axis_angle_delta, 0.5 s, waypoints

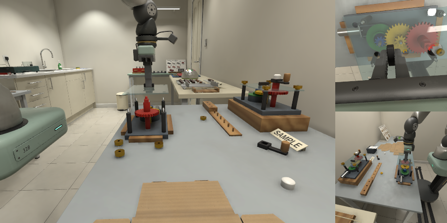R 421 207 956, 0 0 -100, -4 -100 0, 11. Base. Camera 451 -409 1029, 5 96 -28, 100 -6 -1

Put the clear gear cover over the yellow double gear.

position: -0.3 0.4 -0.7; rotation: 0.28 0.13 0.95 0.6; gripper: 0.0
base: 0.0 0.0 0.0
